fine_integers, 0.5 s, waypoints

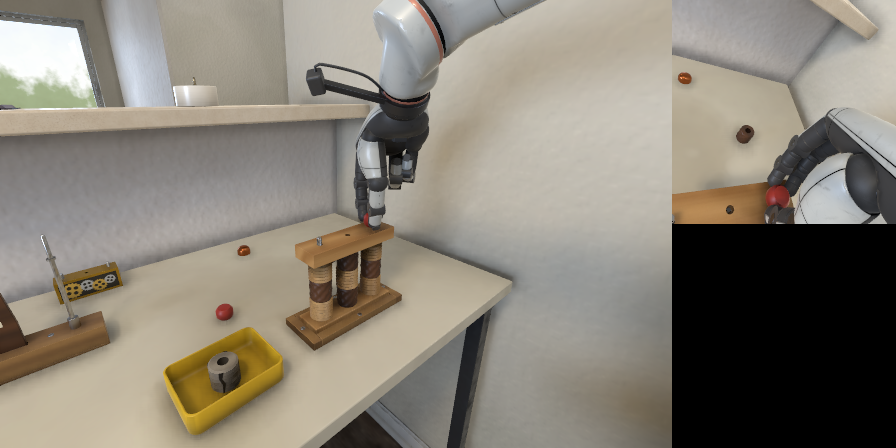R 547 -109 178, 1 1 -100, 78 -62 0, 19, tips 20 45 176, 34 85 178, 8 86 178, -14 60 80, -31 59 72. Base. Camera 186 276 360, 72 -60 -36, -65 -76 -1
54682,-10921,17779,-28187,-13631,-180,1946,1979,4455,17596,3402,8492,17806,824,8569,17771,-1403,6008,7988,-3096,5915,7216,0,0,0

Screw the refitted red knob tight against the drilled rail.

54830,-10845,17809,-31304,-974,-87,463,2469,6058,17195,3212,7660,17523,809,7814,17472,-1422,6046,7972,-3041,5913,7206,0,2,2
